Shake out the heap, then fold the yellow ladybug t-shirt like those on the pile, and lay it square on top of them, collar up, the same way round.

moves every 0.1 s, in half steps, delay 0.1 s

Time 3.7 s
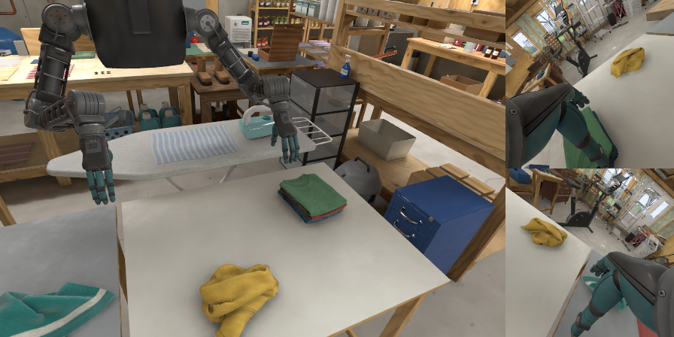C535 R407627404500600500537500407096t515488623i521606624m504606625r487607622e328612475 L530631466500600500463500593096t515512623i521394624m504394625r487393622e505611573

hold
B505500500
B518500500
B531500500
B536500500
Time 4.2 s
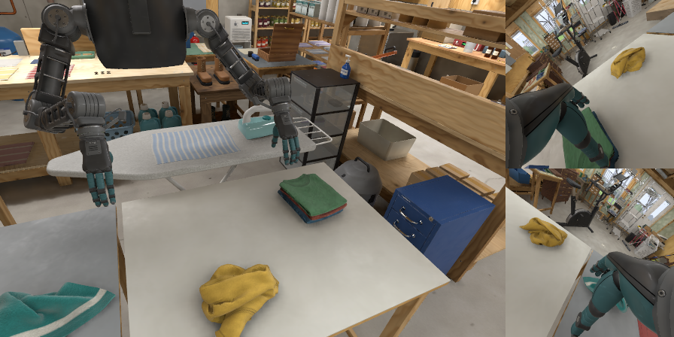C535 R409627399500600500537500407096t515488623i521606624m504606625r487607622e331612470 L532631461500600500463500593096t515512623i521394624m504394625r487393622e507611567

B526501501
hold
hold
hold
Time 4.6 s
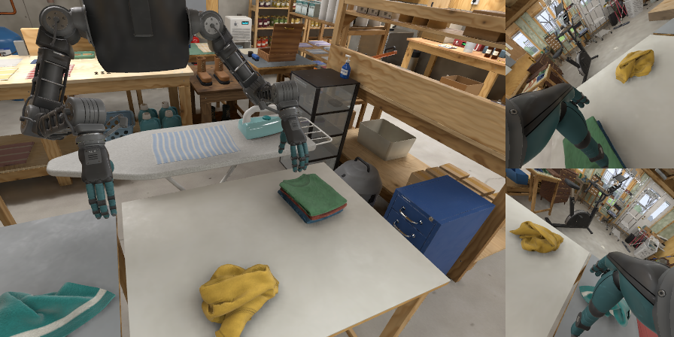C535 R413627393500600500537500407096t515488623i521606624m504606625r487607622e334612463 L535631454499600500463499593096t515512623i521394624m504394625r487393622e510611561

hold
hold
hold
hold
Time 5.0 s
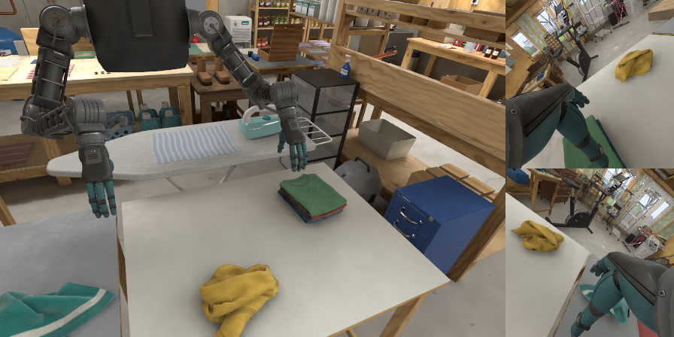C535 R412627393500600500537500407096t515488623i521606624m504606625r487607622e333612464 L535631454500600500463500593096t515512623i521394624m504394625r487393622e510611561

hold
hold
hold
R500502500 L500502500
R500510500e500510500 L500510500e500510500
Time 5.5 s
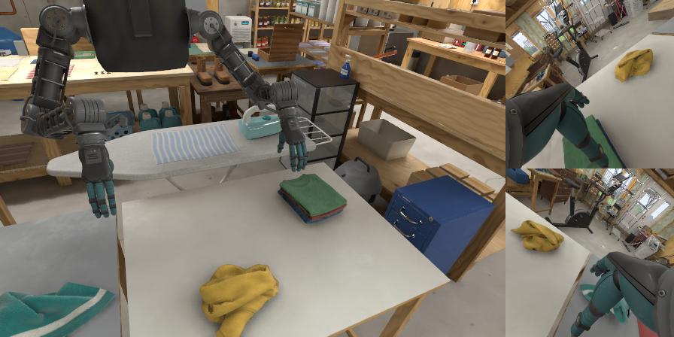C535 R412627393500600500537500407096t515488623i521606624m504606625r487607622e333612464 L535631454500600500463500593096t515512623i521394624m504394625r487393622e510611561

R500524500e500526500 L500524500e500526500
R500540500e500540500 L498540501e500540500
R500500500 L497502499
L498502501
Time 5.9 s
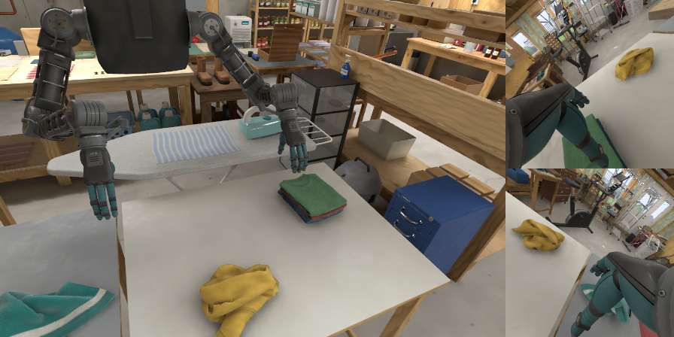C535 R412629392500600500537500407096t515488623i521606624m504606625r487607622e333614464 L535633454500600500463500593096t515512623i521394624m504394625r487393622e510612561

hold
hold
hold
R498498501 L498500501
Le511492504
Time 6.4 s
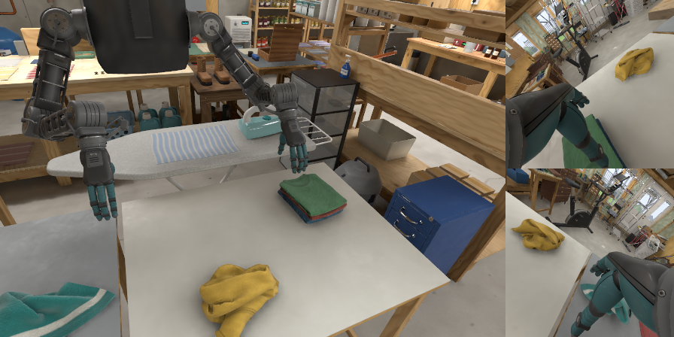C535 R413629393500600500537500407096t515488623i521606624m504606625r487607622e333614464 L536633454500600500463500593096t515512623i521394624m504394625r487393622e510612562

Le517484508
Le520480511
hold
hold
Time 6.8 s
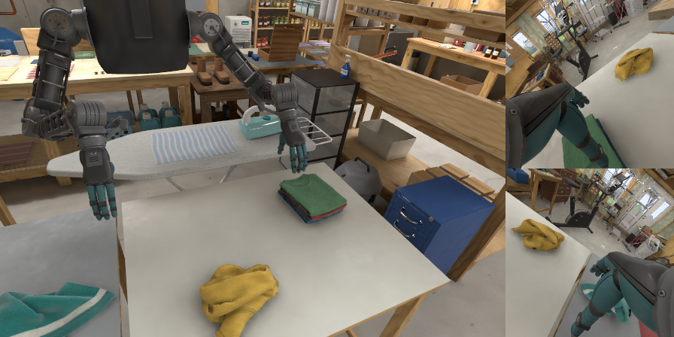C535 R412629393500600500537500407096t515488623i521606624m504606625r487607622e333614464 L536633454500600500463500593096t515512623i521394624m504394625r487393622e513610563

hold
hold
R503500501499496498500 L500500500
R505498502498490496500 L500500500
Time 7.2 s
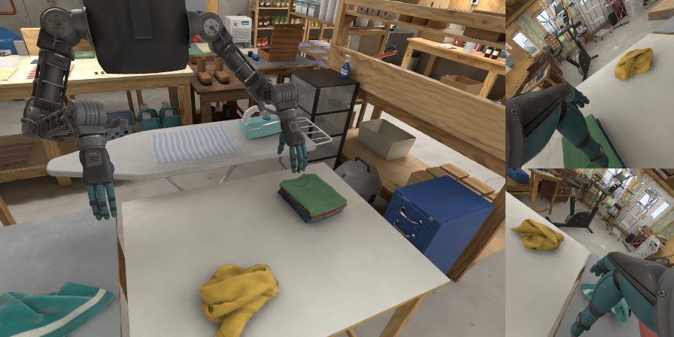C535 R413629393501600500538500408096t515488623i521606624m504606625r487607622e333614464 L535633454500600500463500593096t515512623i521394624m504394625r487393622e513609563

R508496503498482494500
R509496505497476493500
R511494506496470491500
R514492507495466489500
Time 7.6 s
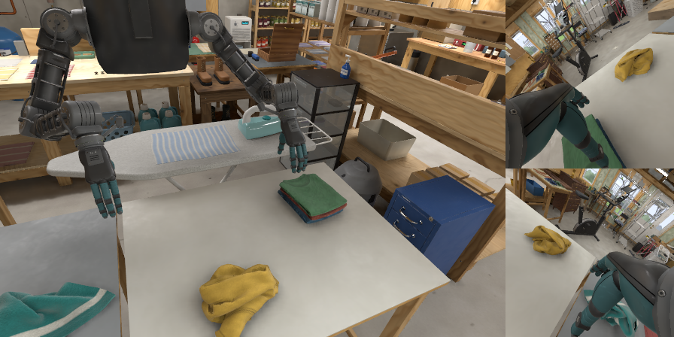C535 R415628394506600498552495415096t515488623i521606624m504606625r487607622e330614464 L535633454500600500463500593096t515512623i521394624m504394625r487393622e513609563

R516490506497464488500
R515492504497464488500
R513492505495464489500
R513492505495464489500
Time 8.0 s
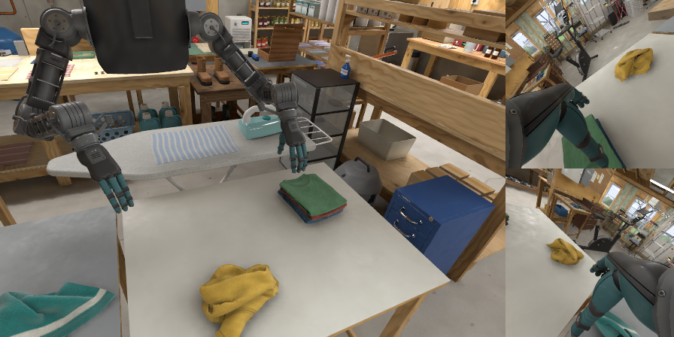C535 R418626395514599497572488432096t515488623i521606624m504606625r487607622e326612464 L535633454500600500463500593096t515512623i521394624m504394625r487393622e513609563

R514492507497464488500
R515492504496464486500
R515492504497464488500
R516492506495466489500
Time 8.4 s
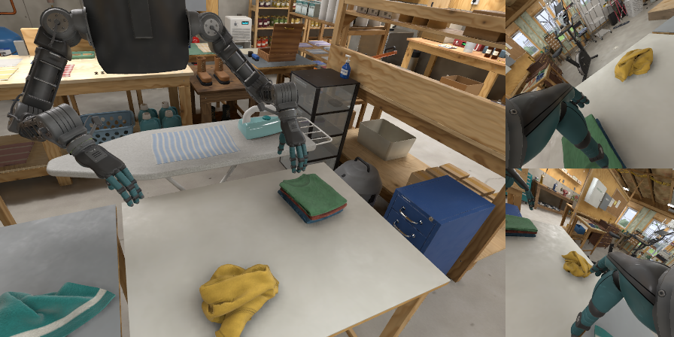C535 R421624396523597499586479453096t515488623i521606624m504606625r487607622e325611462 L535633454500600500463500593096t515512623i521394624m504394625r487393622e513609563

R516492506495466489500
R516492506494464487500
R515490504496464486500
R515492504497464488500
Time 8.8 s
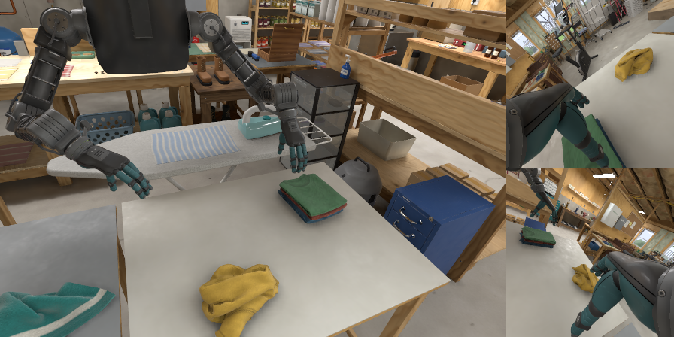C535 R425622397530595502592471474096t515488623i521606624m504606625r487607622e326609460 L535633454500600500463500593096t515512623i521394624m504394625r487393622e513609563

R515492504495464489500
R515492504495464489500
R515492504495464489500
R515492504496464491500
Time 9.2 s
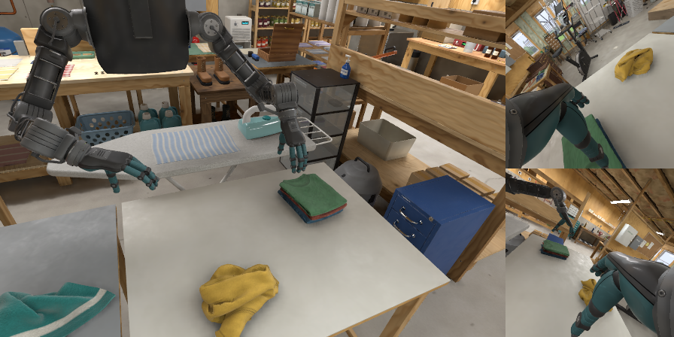C535 R428620399537592509593462502096t515488623i521606624m504606625r487607622e332607456 L535633454500600500463500593096t515512623i521394624m504394625r487393622e513609563

R515490504495464489500
R515492504495466489500
R515492504496468491500
R512494503497472493500
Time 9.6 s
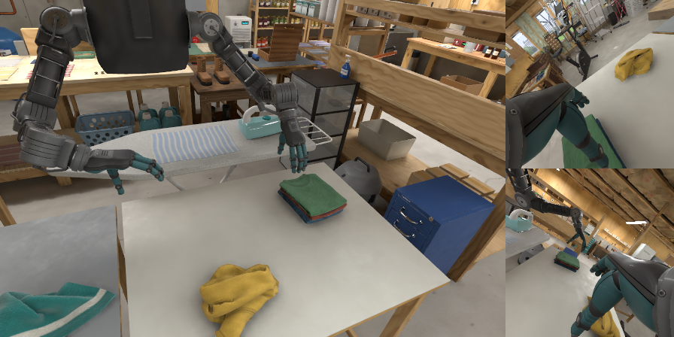C535 R432618400541590515586456525096t515488623i521606624m504606625r487607622e339604452 L535633454500600500463500593096t515512623i521394624m504394625r487393622e513609563

R510494502498478494500
R505498502498486496500
R503498503499492498500
hold
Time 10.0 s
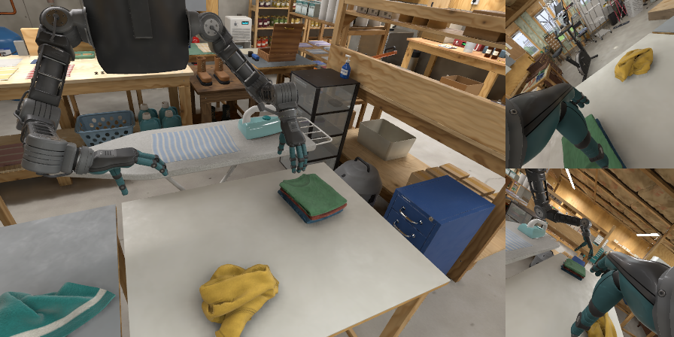C535 R433617400543589519581453536096t515488623i521606624m504606625r487607622e343602450 L535633454500600500463500593096t515512623i521394624m504394625r487393622e513609563

hold
hold
Le514488507
Le535464515
L502498499e553444521
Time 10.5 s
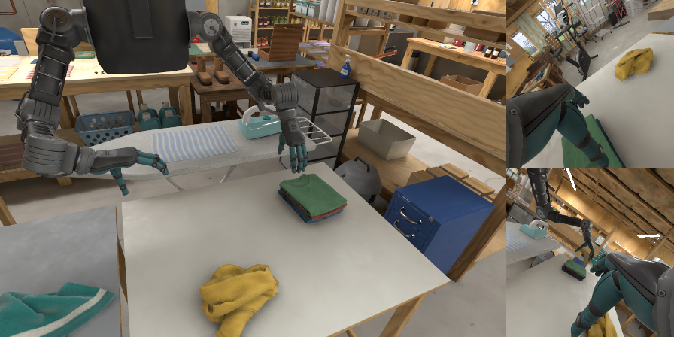C535 R433617400542589519581454536096t515488623i521606624m504606625r487607622e343602450 L535633454499600500463499593096t515512623i521394624m504394625r487393622e516606564

Le554434520
L499498498e550432515
Le545432513
Le541434509
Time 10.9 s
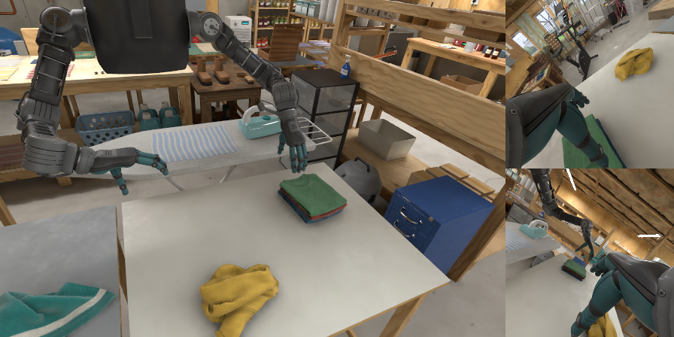C535 R433617400542589519581454536096t515488623i521606624m504606625r487607622e343601450 L535632454500600501463499593096t515512623i521394624m504394625r487393622e527593568

Le535438506
Le529440503
Le525444498
Le522448499
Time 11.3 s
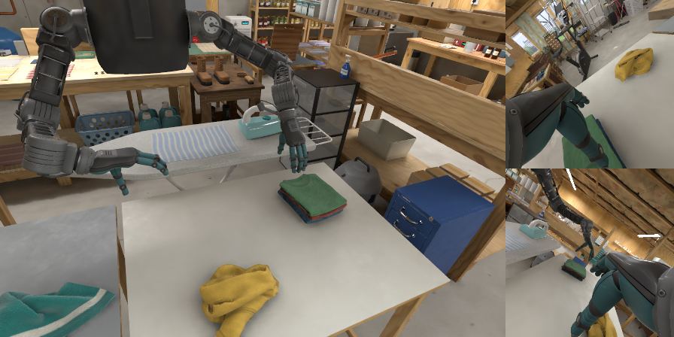C535 R433617400542589519581454536096t515488623i521606624m504606625r487607622e343601450 L535633454500600501463499593096t515512623i521394624m504394625r487393622e533580568

Le517456499
hold
L500500500
hold
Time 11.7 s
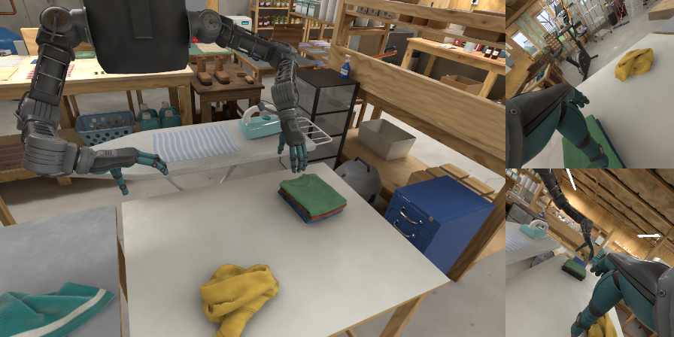C535 R433617400542589519581454536096t515488623i521606624m504606625r487607622e343601450 L536633454500600500463499593096t515512623i521394624m504394625r487393622e535575568

hold
L499500487498500501500
L498500470497500499500
R499500498 L495502452495500498500
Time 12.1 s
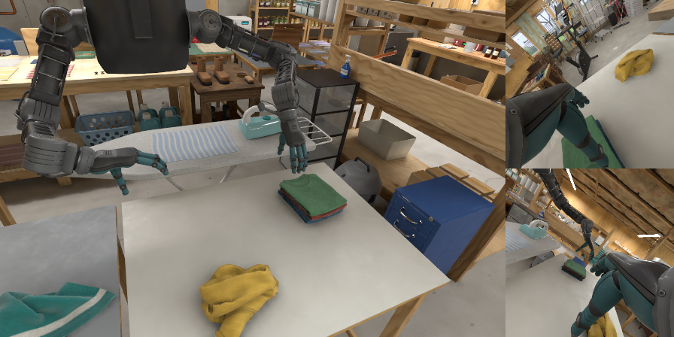C535 R433617401542589519581454536096t515488623i521606624m504606625r487607622e343601450 L535633453499600500463500593096t515512623i521394624m504394625r487393622e535575567

L493502438495500498500
L491504423495500498500e485538435
L487508414494500496500
L483510411492500497500
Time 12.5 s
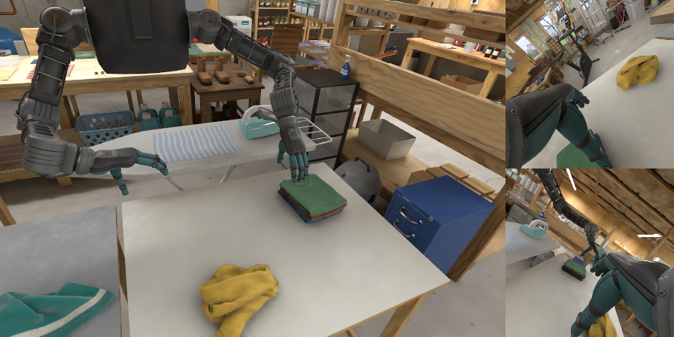C535 R433617400542589519581454536096t515488623i521606624m504606625r487607622e343602450 L534634437501600496463504593096t515512623i521394624m504394625r487393622e532585553

L481514415492500497500
L481518415492500497500
L479524416
L475530417495498498500
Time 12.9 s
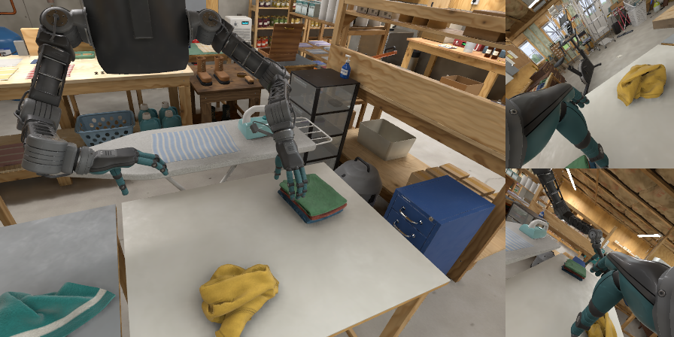C535 R433617400542589519581454536096t515488623i521606624m504606625r487607622e343602449 L530637419503600491463509593096t515512623i521394624m504394625r487393622e525591537

L474534420494498496500
L476536430494500496500
L478534440
L483526455496500500500
